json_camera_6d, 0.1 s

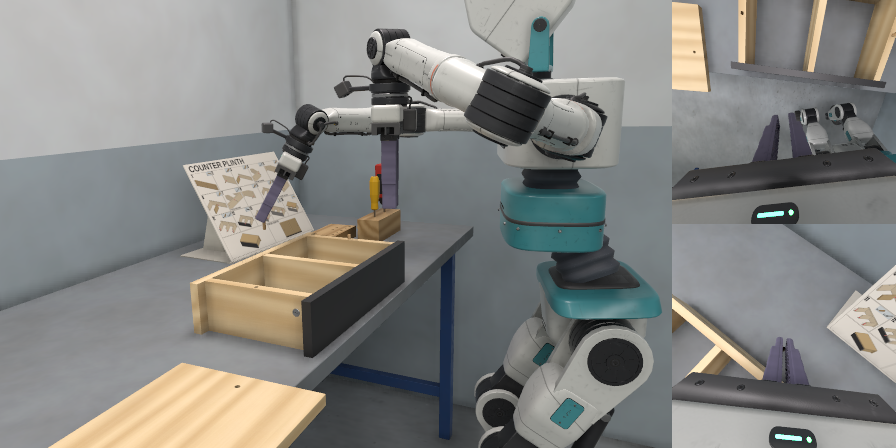R -178 -20 1330, -47 87 16, -5 -21 98, 6. L 97 -42 978, 3 98 21, 21 -21 95, 18. Base. Camera 420, -3 -98 -21
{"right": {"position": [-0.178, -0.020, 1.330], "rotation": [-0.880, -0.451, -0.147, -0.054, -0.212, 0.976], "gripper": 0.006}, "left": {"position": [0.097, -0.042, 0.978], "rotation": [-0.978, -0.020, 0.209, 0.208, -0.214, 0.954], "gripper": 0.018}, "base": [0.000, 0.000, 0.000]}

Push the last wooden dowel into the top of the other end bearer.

{"right": {"position": [-0.178, -0.019, 1.330], "rotation": [-0.881, -0.451, -0.146, -0.052, -0.213, 0.976], "gripper": 0.000}, "left": {"position": [0.096, -0.041, 0.977], "rotation": [-0.978, -0.019, 0.208, 0.208, -0.215, 0.954], "gripper": 0.018}, "base": [0.000, 0.000, 0.009]}
